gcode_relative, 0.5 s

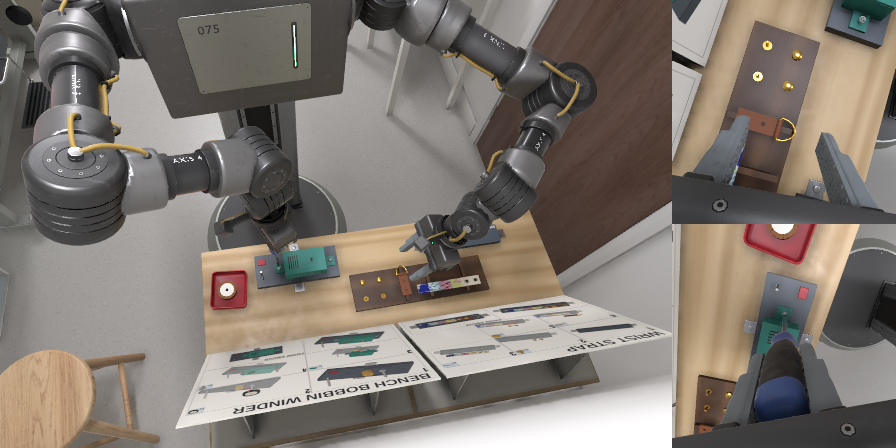R 383 -25 174, 0 0 -100, -92 -40 0, 29. L 461 266 93, 2 -42 -91, -100 -3 0, 60. Base. Camera 753 -26 1002, -41 15 -90, 24 97 5

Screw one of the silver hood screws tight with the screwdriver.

T1 G91 G1 X-0.7 Y0.4 Z0.6 A-0.1 B0.1 C60.8 S1.5
